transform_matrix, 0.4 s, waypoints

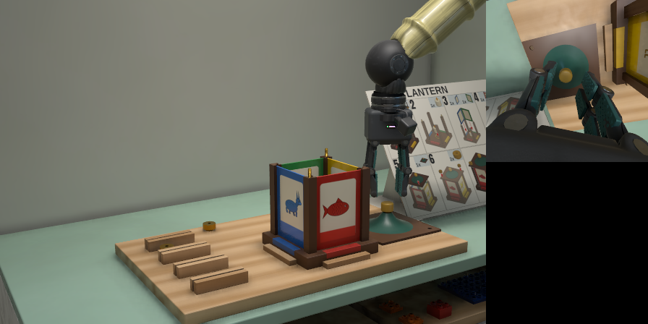R 609 -187 110, -1 1 -100, 79 62 0, 42. Camera 73 886 430, 62 -75 -22, -77 -63 -3
matrix: -0.619 0.786 -0.006 0.609 0.786 0.619 0.006 -0.187 0.009 -0.001 -1.000 0.110; gripper: 0.042

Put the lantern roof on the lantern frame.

matrix: -0.607 0.795 -0.001 0.607 0.795 0.607 0.004 -0.189 0.004 0.002 -1.000 0.073
